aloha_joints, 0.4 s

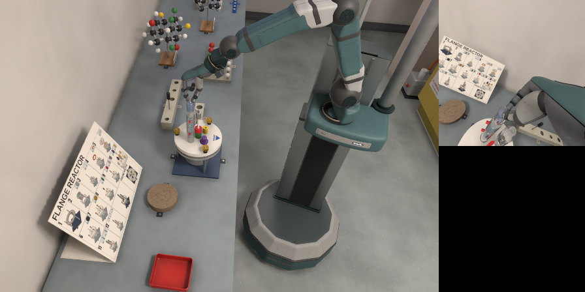R joints 66 14 105 20 23, 315 -518 368, 25 1 -97, 10 -99 2, 0, tips 15 37 125, 16 57 125, 6 44 68. Torso joints 700. Base. Camera 1177 -126 1173, -64 -20 -74, -35 93 5
[1.160, 0.244, 1.838, 0.356, 0.394, 0.00, 0.015, 0.037, 0.125, 0.016, 0.057, 0.125, 0.006, 0.044, 0.068, 0.700, 0.000, 0.000, 0.000]

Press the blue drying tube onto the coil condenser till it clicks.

[1.156, 0.283, 1.849, 0.311, 0.397, 0.00, 0.016, 0.045, 0.123, 0.017, 0.050, 0.123, 0.006, 0.044, 0.068, 0.700, 0.000, 0.000, 0.000]
